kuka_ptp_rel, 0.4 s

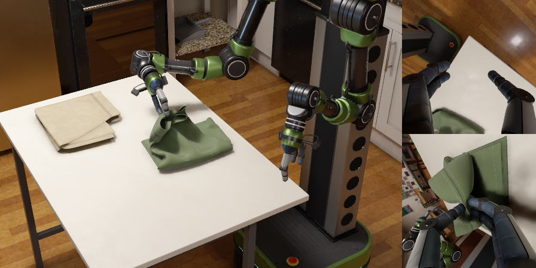R joints 18 13 90 -91 102 -69, 532 -155 100, -1 73 -69, -19 -67 -71, 3, tips 0 -14 143, 12 6 145, -12 5 145. L joints 14 -18 144 -10 -92 -166, 339 298 93, -8 -5 -100, 86 50 -9, 70, tips 0 44 146, 12 -43 146, -12 -43 147. Torso joints 579. Base. Camera 1371 1534 1287, -41 -72 -56, -87 50 0

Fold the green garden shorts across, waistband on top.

R: PTP_REL {A1 2.69, A2 1.32, A3 -6.38, A4 0.83, A5 2.51, A6 -4.49}
R: GRIP(0.0)
L: GRIP(69.7)
